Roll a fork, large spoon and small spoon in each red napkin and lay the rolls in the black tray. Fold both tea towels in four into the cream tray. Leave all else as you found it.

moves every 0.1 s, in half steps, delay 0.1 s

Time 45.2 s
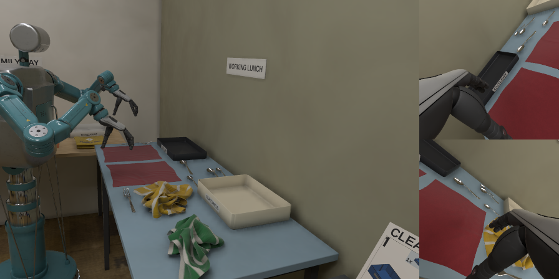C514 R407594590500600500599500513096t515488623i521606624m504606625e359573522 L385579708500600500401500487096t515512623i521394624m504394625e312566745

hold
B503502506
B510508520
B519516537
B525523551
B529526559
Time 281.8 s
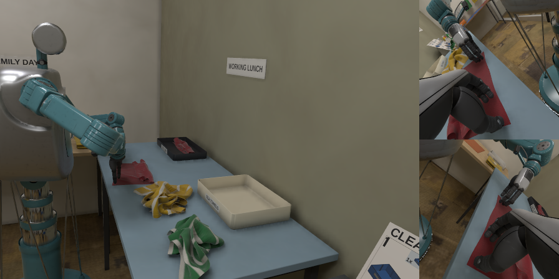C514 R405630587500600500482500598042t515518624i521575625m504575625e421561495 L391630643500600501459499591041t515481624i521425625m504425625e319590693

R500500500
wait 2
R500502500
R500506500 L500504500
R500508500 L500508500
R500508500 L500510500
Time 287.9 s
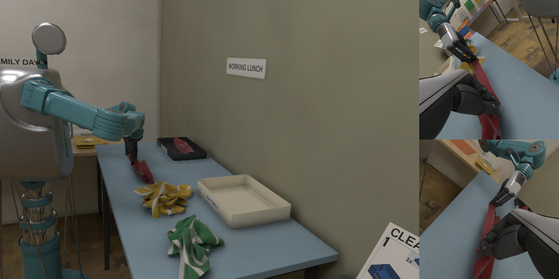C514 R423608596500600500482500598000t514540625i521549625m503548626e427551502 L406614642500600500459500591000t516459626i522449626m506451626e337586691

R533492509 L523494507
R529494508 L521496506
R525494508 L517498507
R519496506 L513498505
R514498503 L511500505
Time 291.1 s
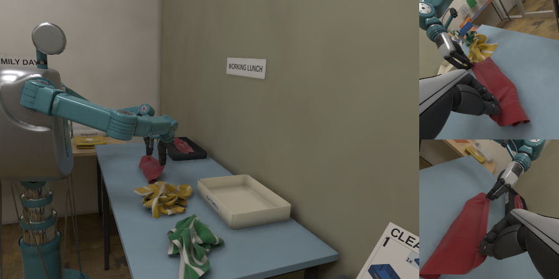C514 R454616607500600500482500598000t514540625i521549625m503549626e431556521 L430618650500600501459499591000t516459626i522449626m506451626e355580684

R511518505 L509514506
R509516504 L507510503
R507512503 L506508502
hold
hold
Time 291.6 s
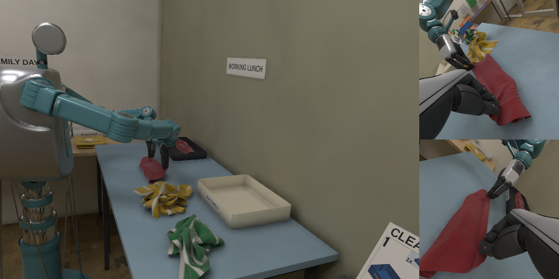C514 R456619608500600500482500598000t514540625i521549625m503549626e430558524 L432621651500600501459499591000t516459626i522449626m506451626e356580683

hold
R503502499 L502502501
R504506500 L504504502
R506510502 L507508503
R507514503 L509510506
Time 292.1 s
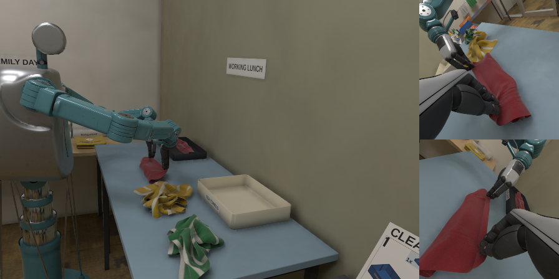C514 R457620608500600500482500598000t514540625i521549625m503549626e430558524 L433621651500600501459499591000t516459626i522449626m506451626e356580683

R510518502 L509514506
R510522502 L509518504
R508522501 L509520504
R506522502 L507520503
R506520502 L505518504
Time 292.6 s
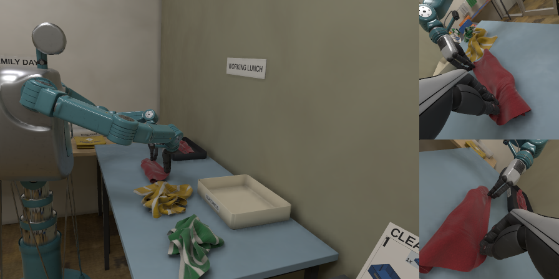C514 R459625609500600500482500598000t514540625i521549625m503549626e429561527 L435625653500600501459499591000t516459626i522449626m506451626e358580681

R504518502 L503516503
R502514501 L502512501
R501510498 L500510500
hold
hold
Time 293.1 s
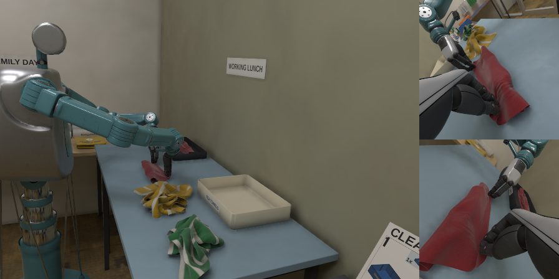C514 R459629609500600500482500598000t514540625i521549625m503549626e429563529 L436629653500600501459499591000t516459626i522449626m506451626e358581679

hold
Ri498483492 Lt502468486
Rt503521491i499489495m501494496 Lt501476490i497515493m498507495
Rt502504497i500503499m501506498 Lt500495496i498500498m498495498
R502502501t501491499i500513500m501513498 Lt500509498i500487500m498485500
Rt501488500i499515500m501515500 Lt501512498i501485500m500484500
R499500502t501486500i499514500m500511500 Lt501514499i501488499m500488500
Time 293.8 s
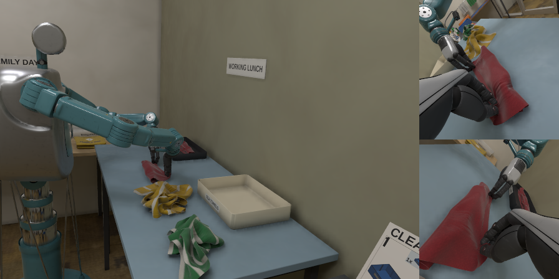C514 R460629609500600500482500598010t515535624i521559625m504560625e429563529 L436629653500600501459499591011t515464624i521439626m504439625e358581680

Rt500494500i500506500 Lt500507501i500496500m500496500
Ri500501500m500501500 Lt500502501i500501500
Lm500501500
hold
hold
R500488500t500494500i500506500m500506500 L502486501t500504500i500495500m500495500
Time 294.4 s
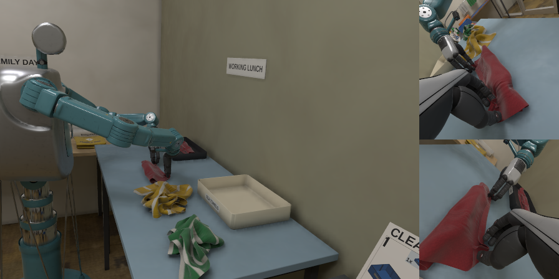C514 R459629609500600500482500598021t515529624i521565625m504565625e429563529 L436629653500600501459499591021t515471625i521436626m504436625e358581680

R501476498t500489500i500512500m500512500 L502472501498498499500t500510500i500490500m500490500
R501466498500504500500t500484500i500516500m500516500e509476489 L501464503498494499500t500515500i500485500m500485500
R501464498500508500500t500485500i500514500m500514500 L497466503500488500500t500517500i500483500m500483500
R502468496500518500500 L496470505500480500500t500514500i500486500m500486500
R499476493500526500500 L494476504500472500500
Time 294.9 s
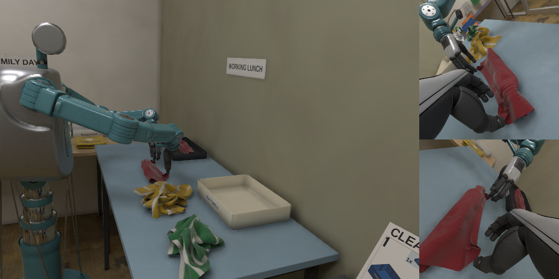C514 R460623609500600500484500599051t515514624i521580625m504580625e430559527 L436622653500600500455500589049t515485625i521421626m504421625e358580682

R495480491500530500500 L493480506500466500500
R493484491500530500500 L491484505500464500500
R492486488500530500500 L487488505500466500500
R492486488502530501500 L488488504498466499500
R490488487501530503500e500478474 L485490505498466499500
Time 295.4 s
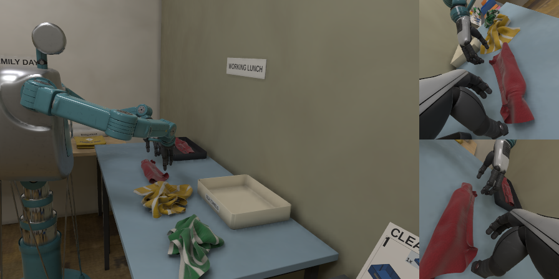C514 R459618607501600500510500599060t515509624i521584625m504584625e431554518 L434617655500600500431500572066t515494625i521413626m504413625e350583686

R487492488499530502500 L486492503500466500500
R486494488498530499500 L486494503500466500500
R486496488500530500500 L487496501499466502500
R487496488500530500500 L487496501499466502500
R487498490499530502500 L487498499500466500500
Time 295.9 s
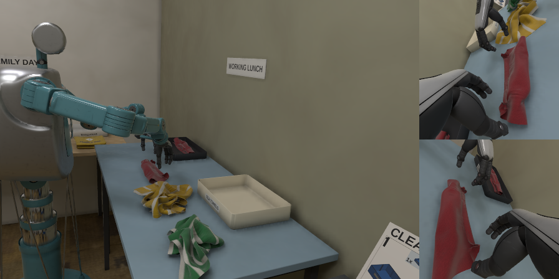C514 R455615603500600500539500592060t515509624i521584625m504584625e430551512 L430615656500600500410500545066t515494625i521413626m504412625e342586687

R486498492501530503500 L488500497496466498500
R485498494505530504500 L489500495494468500500
R485500494507530505500 L490500494491468501500
R484500496506530507500 L490500492491468501500
R482502497505528509500 L490500492491468501500
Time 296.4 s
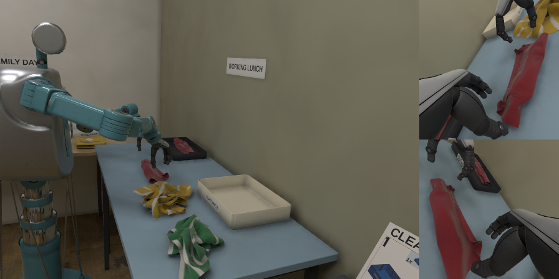C514 R451615601498600503563499578060t515509624i521584625m504584625e428554509 L427615654501600495401502515066t515494625i521413626m504412625e338591685

R481500499508528507500 L490502492490468503500
R479500498508528507500 L492500488488468502500
R480500501508528507500e498510499 L492500488489468500500
R482500501506524507500 L492500488491472501500
R484500502505520504500 L494500489494478500500
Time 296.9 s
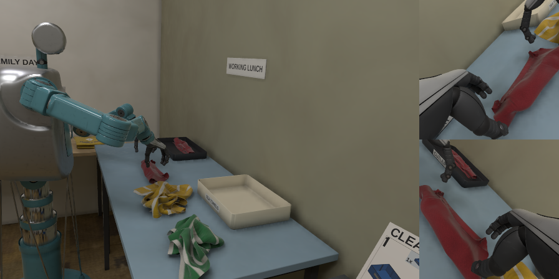C514 R446615601493599511579499561060t515509624i521584625m504584625e427557508 L425615652503599487401501489066t515494625i521413626m504412625e336595681

R487500501505514504500 L495500491496484500500
R491502501503510503500 L496500494496488500500
R496500500 L499500497
R499500502500502500500 L501502498500498500500
hold
